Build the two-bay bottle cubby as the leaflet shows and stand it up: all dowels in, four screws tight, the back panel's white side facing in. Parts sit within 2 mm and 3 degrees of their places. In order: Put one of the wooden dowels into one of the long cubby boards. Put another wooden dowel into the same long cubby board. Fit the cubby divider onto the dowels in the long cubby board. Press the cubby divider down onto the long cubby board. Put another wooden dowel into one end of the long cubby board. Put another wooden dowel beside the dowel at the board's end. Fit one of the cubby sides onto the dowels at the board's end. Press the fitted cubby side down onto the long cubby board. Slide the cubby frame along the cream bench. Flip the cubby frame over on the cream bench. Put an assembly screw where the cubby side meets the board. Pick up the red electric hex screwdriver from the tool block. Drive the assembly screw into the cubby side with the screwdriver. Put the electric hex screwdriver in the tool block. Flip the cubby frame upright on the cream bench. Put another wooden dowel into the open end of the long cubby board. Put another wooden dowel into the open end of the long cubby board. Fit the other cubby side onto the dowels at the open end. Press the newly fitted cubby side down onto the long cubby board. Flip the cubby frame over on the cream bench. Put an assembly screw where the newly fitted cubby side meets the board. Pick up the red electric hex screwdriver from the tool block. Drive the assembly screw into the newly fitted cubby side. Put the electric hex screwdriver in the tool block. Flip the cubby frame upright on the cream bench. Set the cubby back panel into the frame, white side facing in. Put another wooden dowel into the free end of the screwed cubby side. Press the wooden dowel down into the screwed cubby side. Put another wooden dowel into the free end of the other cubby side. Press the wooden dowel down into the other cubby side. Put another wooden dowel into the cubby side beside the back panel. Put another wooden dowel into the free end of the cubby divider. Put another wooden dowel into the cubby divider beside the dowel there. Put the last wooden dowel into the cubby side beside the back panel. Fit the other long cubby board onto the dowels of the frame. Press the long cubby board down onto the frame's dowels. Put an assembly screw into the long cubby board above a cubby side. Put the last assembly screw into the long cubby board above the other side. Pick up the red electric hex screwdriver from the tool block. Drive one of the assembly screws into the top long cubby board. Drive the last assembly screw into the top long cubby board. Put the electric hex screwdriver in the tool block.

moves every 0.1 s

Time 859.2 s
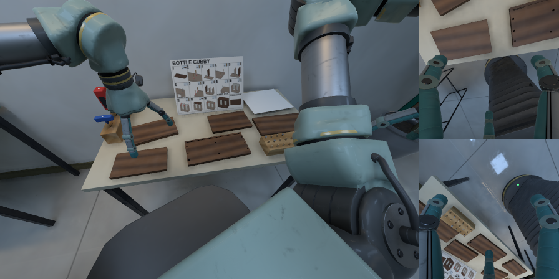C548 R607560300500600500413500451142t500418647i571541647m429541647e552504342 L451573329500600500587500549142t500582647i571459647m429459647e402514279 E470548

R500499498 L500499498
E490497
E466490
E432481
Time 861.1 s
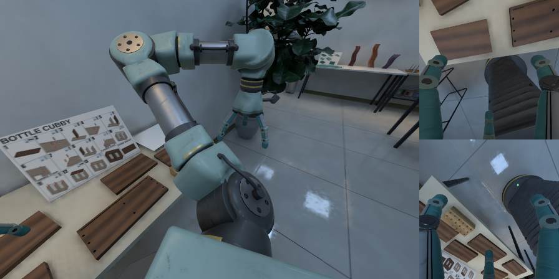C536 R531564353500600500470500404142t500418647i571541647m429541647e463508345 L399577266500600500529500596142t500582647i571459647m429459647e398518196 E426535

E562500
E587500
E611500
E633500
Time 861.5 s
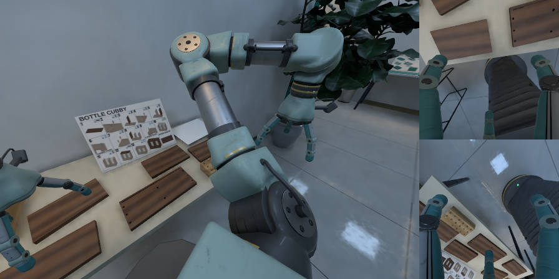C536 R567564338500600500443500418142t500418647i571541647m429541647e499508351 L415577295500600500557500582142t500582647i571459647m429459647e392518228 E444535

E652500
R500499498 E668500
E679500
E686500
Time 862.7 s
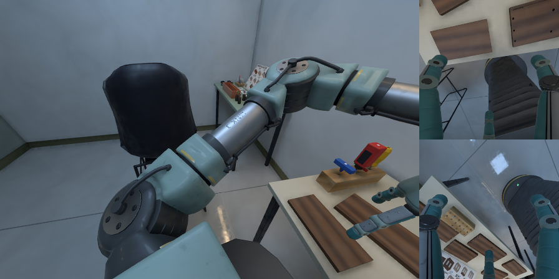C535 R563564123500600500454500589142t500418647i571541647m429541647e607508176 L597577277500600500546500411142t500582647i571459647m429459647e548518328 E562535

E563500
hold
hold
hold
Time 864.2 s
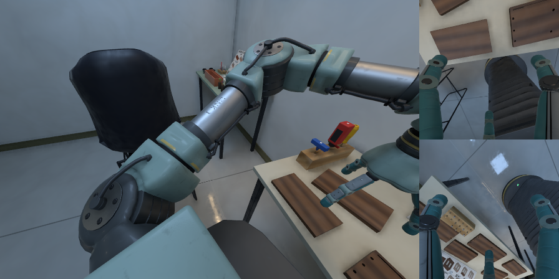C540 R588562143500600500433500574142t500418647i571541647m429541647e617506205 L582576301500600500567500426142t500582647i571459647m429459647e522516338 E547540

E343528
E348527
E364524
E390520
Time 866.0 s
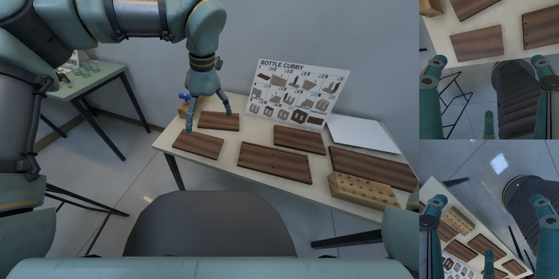C549 R626560238500600500400500502142t500418647i571541647m429541647e599504302 L495569345498599511600502499142t500582647i571459647m429459647e430510319 E500549

L459490507509500501500
L458491506508500501500
L457491506508500501500
L457491505507500502500
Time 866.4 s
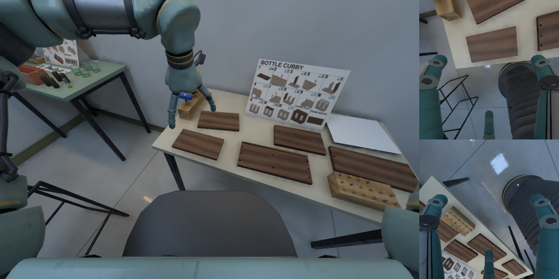C549 R626560238500600500400500502142t500418647i571541647m429541647e599504302 L482566348497598520600503499142t500582647i571459647m429459647e418508315 E500549

L457491504507500502500
L457491504507500502500
L457492504508500501500
L457492504508500501500
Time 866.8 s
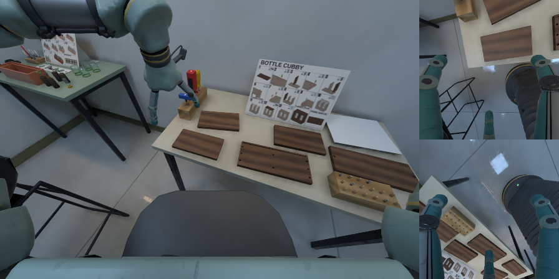C549 R626560238500600500400500502142t500418647i571541647m429541647e599504302 L469564350496596528600505499142t500582647i571459647m429459647e407507309 E500549

L457492504507500501500
L457492504507500501500
L457492504507500501500
L456493504508500502500
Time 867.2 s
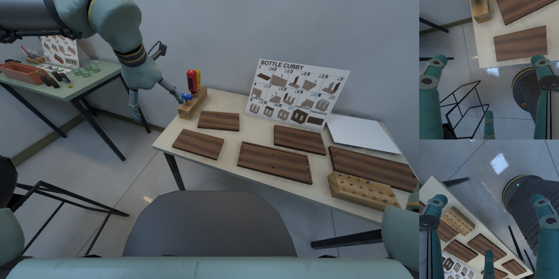C549 R626560238500600500400500502142t500418647i571541647m429541647e600504302 L456562352495593535600506500142t500582647i571459647m429459647e396508303 E500549

L456493504508500502500
L456492505508500502500
L457493505508500501500
L457493505508500501500
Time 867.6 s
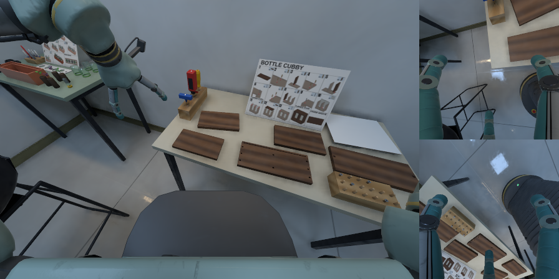C549 R626560238500600500400500502142t500418647i571541647m429541647e600504302 L442560355494590543600507500142t500582647i571459647m429459647e386510295 E500549

L458493504508500501500
L459494504508499502500
L460494505508499502500
L461494506509500502500
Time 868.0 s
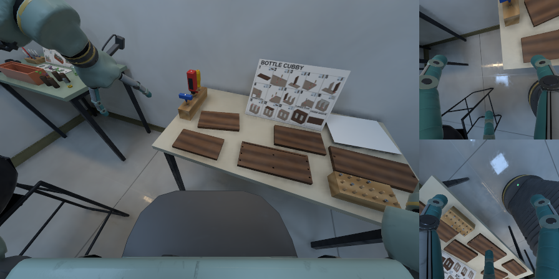C549 R626560238500600500400500502142t500418647i571541647m429541647e600504302 L429558357492586551600509501142t500582647i571459647m429459647e378514287 E500549

L464496508510500502500
L469497508510500502500
L479498507508500502500
hold
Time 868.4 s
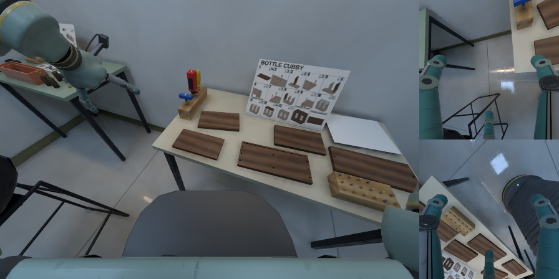C549 R626560238500600500400500502142t500418647i571541647m429541647e600504302 L420557360491580559599510502142t500582647i571459647m429459647e372518281 E500549

hold
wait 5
L500498498
hold
hold
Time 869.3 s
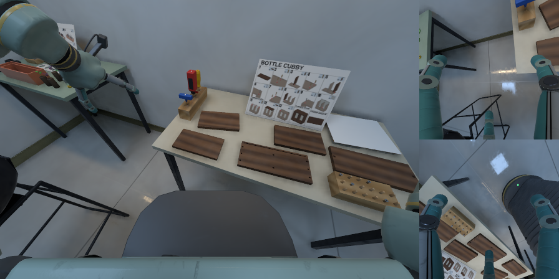C549 R626560238500600500400500502142t500418647i571541647m429541647e600504302 L420557360490580560599511502142t500582647i571459647m429459647e371519281 E500549

L500498498e500505503
Le499513507
Le498520510
Le498526513
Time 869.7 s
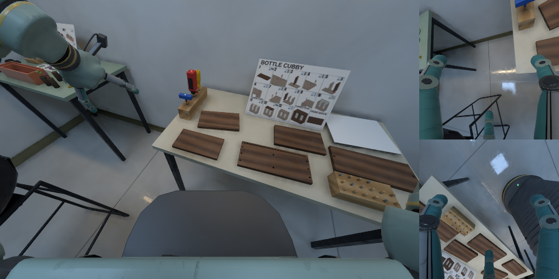C549 R626560238500600500400500502142t500418647i571541647m429541647e600504302 L420557360490580560599511502142t500582647i571459647m429459647e371521282 E500549

Le499527514
Le500527514
Le501527514
Le502526514
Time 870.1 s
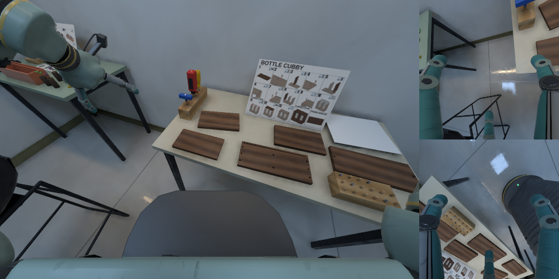C549 R626560238500600500400500502142t500418647i571541647m429541647e600504302 L420557360490580560599511502142t500582647i571459647m429459647e370530286 E500549

Le503528515
Le504527515
Le505528515
Le507525515
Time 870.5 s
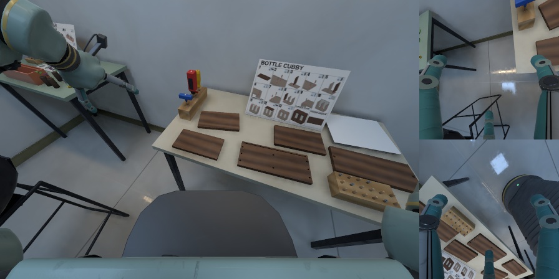C549 R626560238500600500400500502142t500418647i571541647m429541647e600504302 L420557360490580560599511502142t500582647i571459647m429459647e371538290 E500549

Le507527515
Le508526515
Le508525514
hold
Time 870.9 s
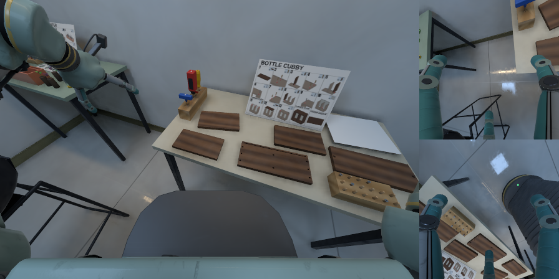C549 R626560238500600500400500502142t500418647i571541647m429541647e600504302 L420557360491579560599510502142t500582647i571459647m429459647e373546294 E500549

hold
hold
hold
hold
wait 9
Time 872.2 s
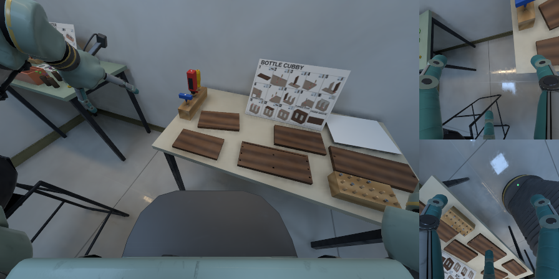C549 R626559238500600500400500502142t500418647i571541647m429541647e600504302 L420557360490580560599511502142t500582647i571459647m429459647e374548295 E500549

R495494491496502502500t500508500i493496500m507496500
R490488483492505504500t500512500i490494500m510494500
R485483475488508506500t500511500i490494500m510494500
R481481471485510507500t500508499i491495499m509495499
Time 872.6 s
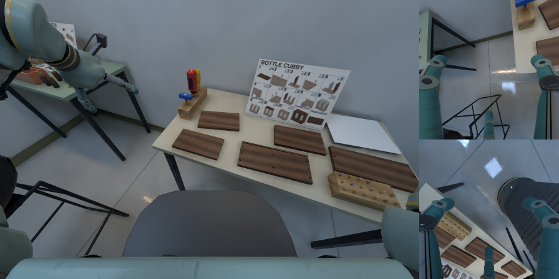C549 R623556233495600492400496507123t500430647i560535647m440535647e600504302 L420557360490580560599511502142t500582647i571459647m429459647e374548295 E500549

R478479470484511508500t500506500i491495500m509495500
R475477470482512509500t500505500i491495500m509495500
R473474471481513509500t500506500i490494500m510494500
R470471472480515510500t500507500i490494500m510494500
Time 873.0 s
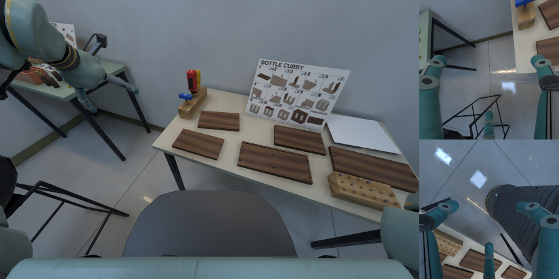C549 R614549224484595475403490521101t500438647i549528647m451528647e603508303 L420557360490580560599511502142t500582647i571459647m429459647e374548296 E500549

R469469474480516509500t500508500i490494500m510494500e513520503
R468467477480516509500t500508500i490494499m510494499e513520502
R469467481481515509500t500508500i490494495m510494495e513520501
R469466485482515508500t500508500i490494491m510494491e511519502
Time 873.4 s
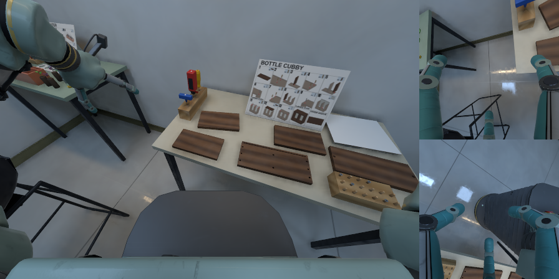C549 R604539217470586459409487540075t500448647i536521644m464521644e607514303 L420557360490580560599511502142t500582647i571459647m429459647e374548296 E500549

R467463490481517508500t500509500i489494487m511494487e511520501
R464460493480518508500t500511495i490494490m510494490e512521501
R464460497480518508500t500512491i491495494m510495494
R465461501481518508500t500512488i491495498m509495498
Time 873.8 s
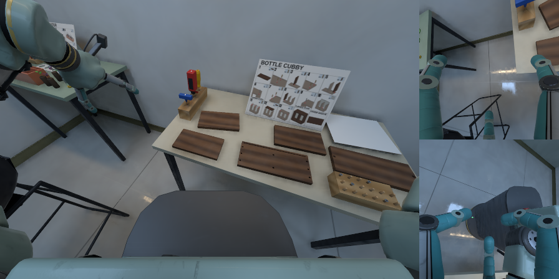C549 R593527215454573449420490559047t500462640i524514633m476514633e611519302 L420557360490580560599511502142t500582647i571459647m429459647e374548295 E500549

R465462506481518507500t500513491i490495500m510495500
R465462511481519507500t500510494i496498500m504497500
R465462516480520506500t500507497i496497500m504497500
R466463520481520506500t500505499
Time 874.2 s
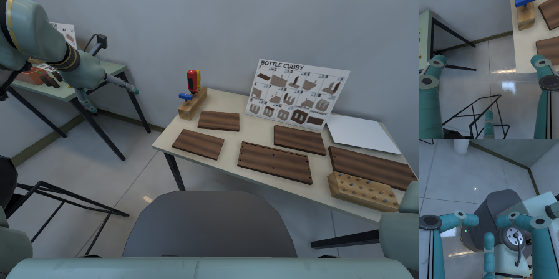C549 R581515218439559447434499575028t500474632i517510633m483510633e614525302 L420557360490580560599511502142t500582647i571459647m429459647e374548295 E500549

R467465524481520505500t500504500m502499500
R468468528482520504500t500504500
R469470533481521504500t500503499i498499499m502499499e515522491
R470473537481522503500t500509496i489494493m511494493
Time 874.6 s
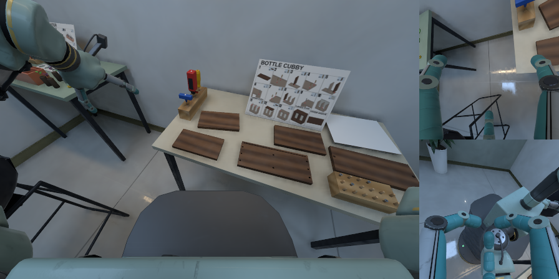C549 R571504228425545451451513586022t500478632i515508632m485508632e618531300 L420557360490580560599511502142t500582647i571459647m429459647e374548295 E500549

R472476540482522503500t500501500i498499499m502499499
R475480542483521502500t500507497i492496495m508496495
R476484546483522501500t500500503i505504504m494503504
R477487550483522500500t500500502i505503503
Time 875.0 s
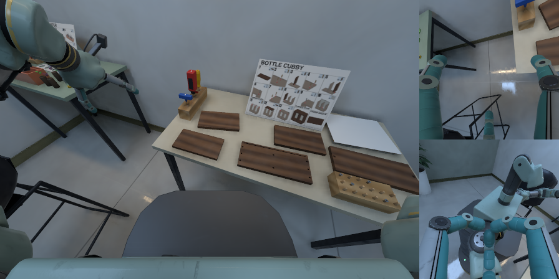C549 R563498242414535462471530591012t500484631i511507630m489506630e622537297 L420557360490580560599511502142t500582647i571459647m429459647e374548295 E500549

R479491551483522500500
R482495550484521499500
R485500552484521498500m499501500
R487504554484522497500
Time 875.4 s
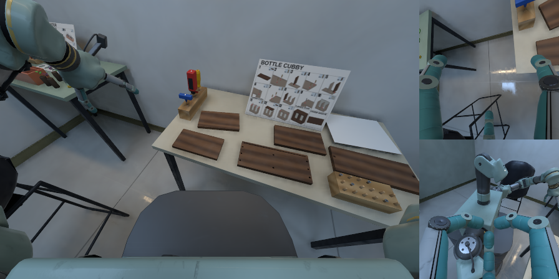C549 R557496259408530476492546588020t500482633i515509632m485509633e626542294 L420557360490580560599511502142t500582647i571459647m429459647e374548295 E500549

R490509554484522497500
R492512553485521496500
R495517552486521495500
R497519550486520495500
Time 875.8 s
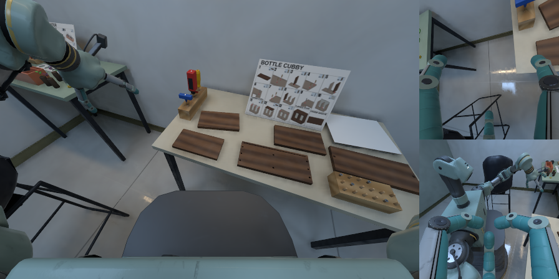C549 R555500277405532492514560578020t500482633i515509632m485509632e630547289 L420557360490580560599511502142t500582647i571459647m429459647e374548295 E500549

R499515536490515496500
R500509520
hold
hold
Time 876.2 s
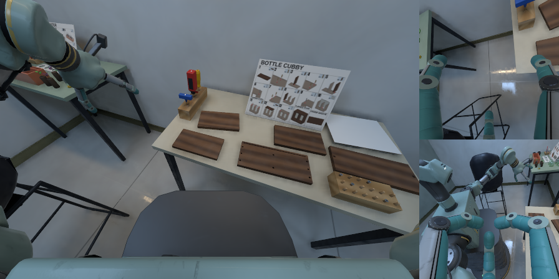C549 R555504284406534499523565572020t500482633i515509632m485509632e632550285 L420557360490580560599511502142t500582647i571459647m429459647e374548295 E500549

hold
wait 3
R499498497
R499497497
hold
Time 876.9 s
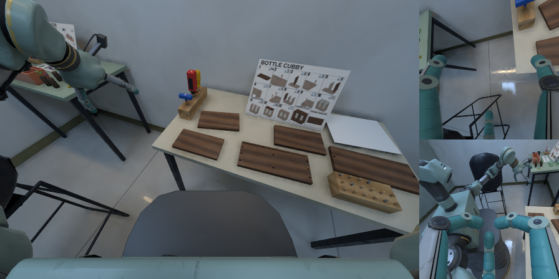C549 R555504284406534500523565572020t500482633i515509632m485509632e632550285 L420557360490580560599511502142t500582647i571459647m429459647e374548295 E500549

R499498498
hold
hold
R501508513496506498500
R502518527492511496500
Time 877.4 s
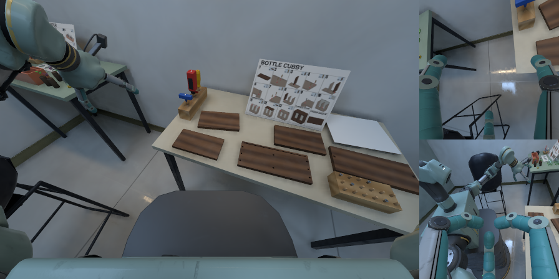C549 R555505286406534501525566570020t500482633i515509632m485509632e633549285 L420557360490580560599511502142t500582647i571459647m429459647e374548295 E500549

R505528539488516493500
R507533542487517492500
R510537541487518491500
R512540539488518491500
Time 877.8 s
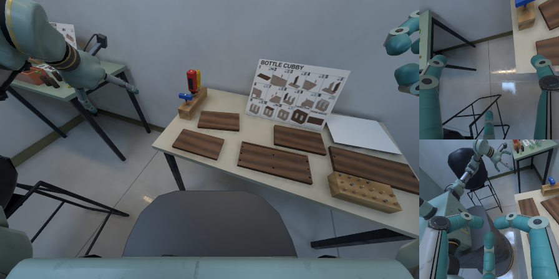C549 R557515299410543512542573554020t500482633i515509632m485509632e636553279 L420557360490580560599511502142t500582647i571459647m429459647e374548295 E500549

R514541535488517490500
R515542532489516490500
R518544529488516489500
R520548527488516489500
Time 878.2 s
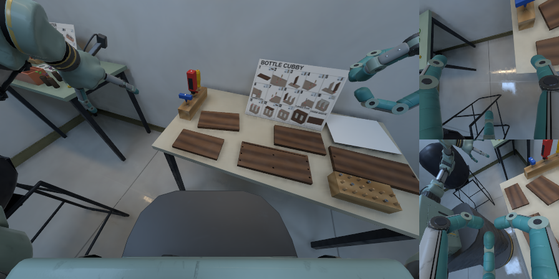C549 R563529310419554521558573536020t500482633i515509632m485509632e639555272 L420557360490580560599511502142t500582647i571459647m429459647e374548295 E500549

R522547523489515488500
R522545519490514489500
R524547515490514488500
R527550513489514487500
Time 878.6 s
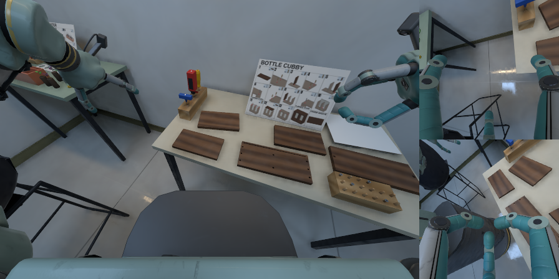C549 R570545317429566526571569517020t500482633i515509632m485509632e642555264 L420557360490580560599511502142t500582647i571459647m429459647e374548295 E500549

R527549510489513487500
R527546507490511487500
R529546503491511487500
R531549501490511486500
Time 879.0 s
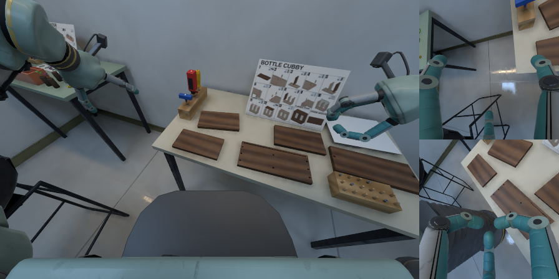C549 R579560320443578526580559500020t500482633i515509632m485509632e644554256 L420557360490580560599511502142t500582647i571459647m429459647e374548295 E500549

R531547498490510486500
R530544496491509487500
R532543493491509486500
R534544490491509485500
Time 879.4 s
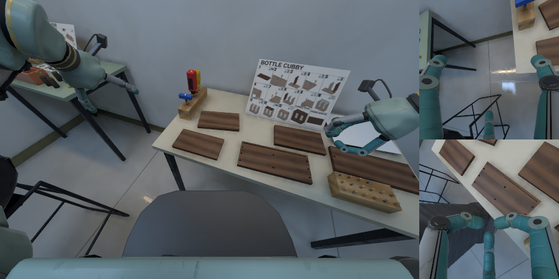C549 R590575319457587522587547486020t500482633i515509632m485509632e645552249 L420557360490580560599511502142t500582647i571459647m429459647e374548295 E500549

R534542488491508486500
R532539486492506487500
R532538484492506487500
R533538483492505486500
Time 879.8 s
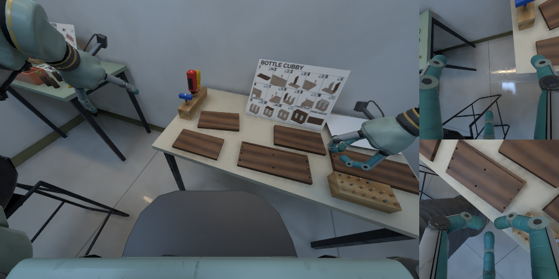C549 R601589315471594516592532476020t500482633i515509632m485509632e646547243 L420557360490580560599511502142t500582647i571459647m429459647e374548296 E500549

R534537481492505486500
R533536480492505486500
R532534479492504487500
R529532480493504488500
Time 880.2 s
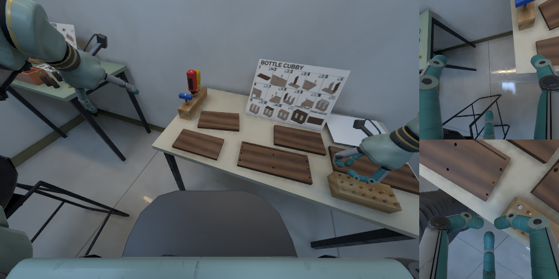C549 R612600309486599509594516469020t500482633i515509632m485509632e645543238 L420557360490580560599511502142t500582647i571459647m429459647e374548296 E500549

R528531481493503489500
R526531481494503489500
R522531483494502491500
R518530485496501492500
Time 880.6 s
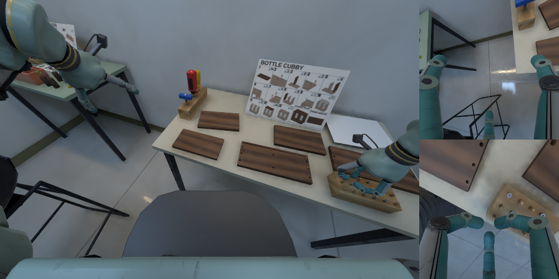C549 R620611303497600502594504465020t500482633i515509632m485509632e645541236 L420557360490580560599511502142t500582647i571459647m429459647e374548296 E500549

R511521490
R506512494499500497500
hold
hold
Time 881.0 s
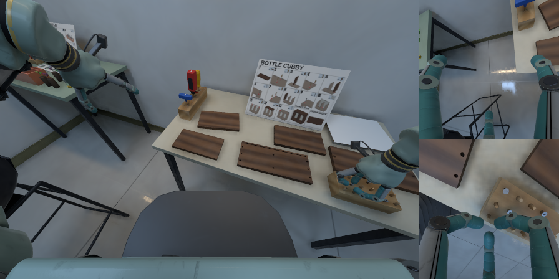C549 R622615301500600500594500465020t500482633i515509632m484509632e645541236 L420557360490580560599511502142t500582647i571459647m429459647e374548296 E500549

hold
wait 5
R502507497
R504515495
R504522495
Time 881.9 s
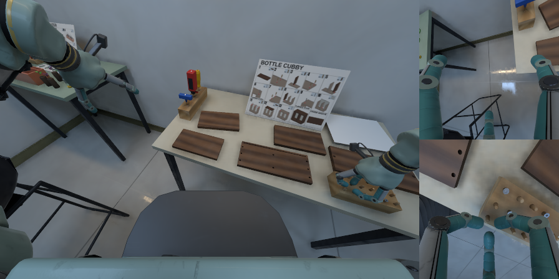C549 R623618301500600500594500465020t500482633i515509632m484509632e645541236 L420557360490580560599511502142t500582647i571459647m429459647e374548296 E500549

R502522496
R500516498500499500500
hold
hold
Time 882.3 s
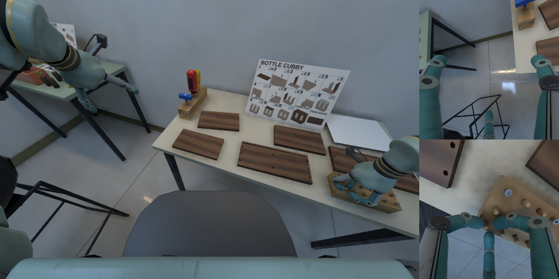C549 R623623300500600500594500466020t500482633i515508632m484509632e645542237 L420557360490580560599511502142t500582647i571459647m429459647e374548296 E500549

hold
hold
Rt500505500i497499501m503498500
Ri496498501m504498500
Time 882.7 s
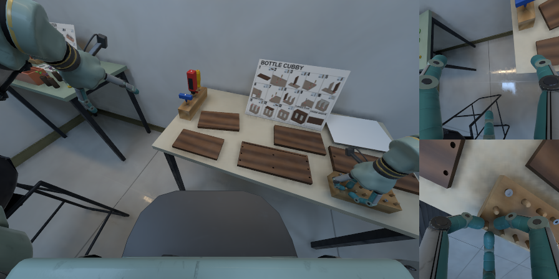C549 R623623300500600501594500466016t500484633i514508632m486508633e645542237 L420557360490580560599511502142t500582647i571459647m429459647e374548296 E500549

Rt500505500m504498500
Ri496498500m504498500
Rt500499500i495497500m504497500
Rt500499499m504497500
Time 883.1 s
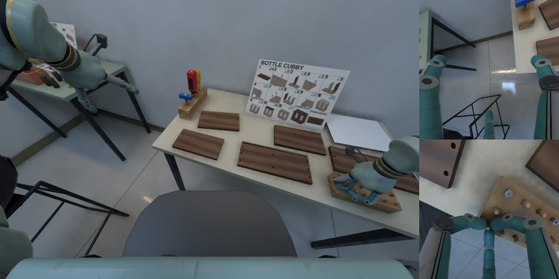C549 R623623300501600501594500466008t500486633i510505633m490505633e646542237 L420557360490580560599511502142t500582647i571459647m429459647e374548296 E500549

Ri495498500m504497500
Ri495498500m505498500
Ri499500500m505498500
Rt500509495i489494491m511494491
